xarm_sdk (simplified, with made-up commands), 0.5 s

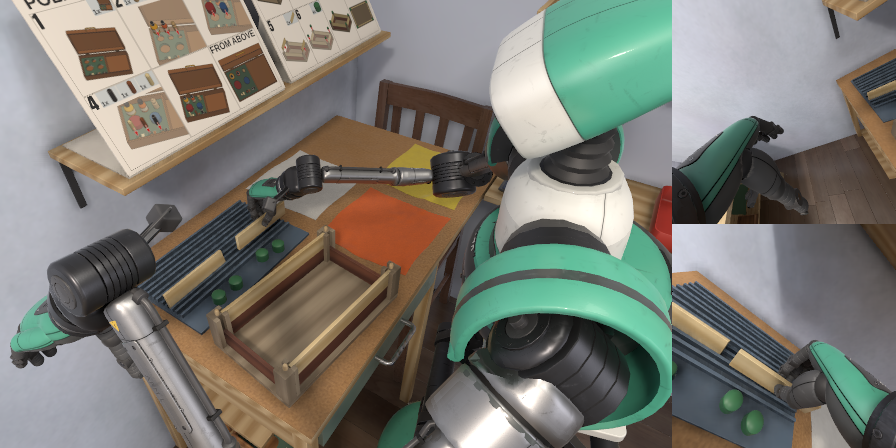R 591 -210 880, 17 -5 -98, 95 -25 17, 3, tips 15 39 125, 21 57 126, 4 57 126, -13 63 121, -28 65 109. L 522 322 1111, 0 0 -100, -100 0 0, 96, tips 15 12 123, 21 -106 124, 4 -106 125, -13 -107 122, -28 -104 102. Base. Camera 146 525 1585, 25 -72 -65, -94 -33 0
right.set_servo_cartesian([590.5, -210.3, 880.2, 169.9, 0.1, 75.5])
right.set_gripper_position(29)
right.move_thumb(14.9, 39.0, 124.6)
right.move_index(21.0, 57.2, 126.5)
right.move_middle(3.7, 57.4, 125.8)
right.move_ring(-12.8, 62.7, 121.5)
right.move_little(-27.7, 64.9, 108.9)
left.set_servo_cartesian([521.7, 321.6, 1111.0, -179.9, 0.1, -90.1])
left.set_gripper_position(850)
left.move_thumb(15.0, 12.0, 123.1)
left.move_index(21.1, -105.7, 124.2)
left.move_middle(4.0, -106.2, 125.3)
left.move_ring(-12.6, -106.9, 121.5)
left.move_little(-28.2, -104.4, 102.2)
base.move(0.0, 0.0, 0.0)

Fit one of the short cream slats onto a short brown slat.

right.set_servo_cartesian([590.7, -210.3, 891.8, 170.0, 0.2, 75.5])
right.set_gripper_position(0)
right.move_thumb(15.5, 52.9, 119.6)
right.move_index(20.4, 49.3, 123.8)
right.move_middle(4.1, 51.5, 123.4)
right.move_ring(-12.8, 62.5, 121.4)
right.move_little(-27.7, 64.8, 108.9)
base.move(0.2, -0.1, 0.0)
